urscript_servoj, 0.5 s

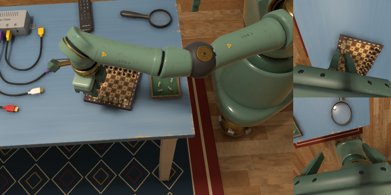R joints 141 4 -89 104 -94 104 -113, 409 54 914, 0 0 -100, 0 -100 0, 110. L joints 114 28 -71 39 122 -130 41, 726 345 842, -1 0 -100, -27 -96 0, 16. Torso joints 104. Camera 583 780 1600, -1 -47 -88, -100 6 -2
servoj([2.4676, 0.0697, -1.5592, 1.8174, -1.6337, 1.8089, -1.9755]) # right
rq_move(0) # right
servoj([1.9817, 0.4863, -1.2413, 0.6780, 2.1345, -2.2687, 0.7120]) # left
rq_move(218) # left
set_torso([0.104])

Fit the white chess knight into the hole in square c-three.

servoj([2.4667, 0.0703, -1.5592, 1.8175, -1.6337, 1.8084, -1.9758]) # right
servoj([1.9773, 0.4775, -1.2364, 0.6657, 2.1137, -2.2473, 0.6900]) # left
